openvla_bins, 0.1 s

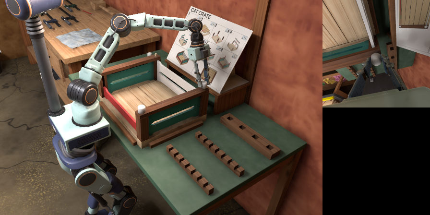R 214 -130 1480, 19 93 33, 84 -33 44, 34. Base. Camera 1001, 0 -81 -58

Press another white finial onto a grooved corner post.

128 129 129 128 128 128 0 128 128 128
